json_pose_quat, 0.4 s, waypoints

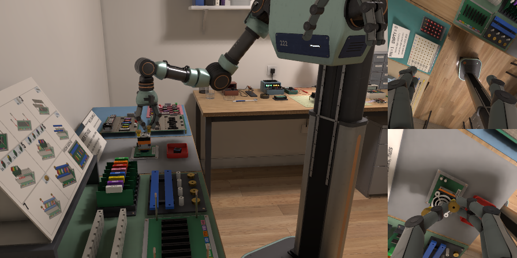R 526 -385 115, 1 0 -100, -99 -12 -1, 13, tips 0 -15 146, 12 15 146, -12 16 146. L 411 363 495, 0 0 -100, 0 -100 0, 126, tips 0 75 145, 12 -74 147, -12 -74 147. Base. Camera 948 782 526, -45 -83 -33, -88 48 0
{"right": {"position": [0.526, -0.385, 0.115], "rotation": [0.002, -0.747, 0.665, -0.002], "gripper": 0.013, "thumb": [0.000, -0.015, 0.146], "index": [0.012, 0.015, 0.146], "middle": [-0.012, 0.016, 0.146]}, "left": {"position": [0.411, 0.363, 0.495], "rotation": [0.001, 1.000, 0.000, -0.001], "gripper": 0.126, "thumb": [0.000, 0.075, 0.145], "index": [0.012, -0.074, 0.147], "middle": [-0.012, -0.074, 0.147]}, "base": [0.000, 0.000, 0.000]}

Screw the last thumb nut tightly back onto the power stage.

{"right": {"position": [0.525, -0.385, 0.113], "rotation": [0.001, -0.864, 0.504, -0.001], "gripper": 0.023, "thumb": [0.000, -0.019, 0.145], "index": [0.012, 0.020, 0.146], "middle": [-0.012, 0.021, 0.146]}, "left": {"position": [0.411, 0.362, 0.495]}}
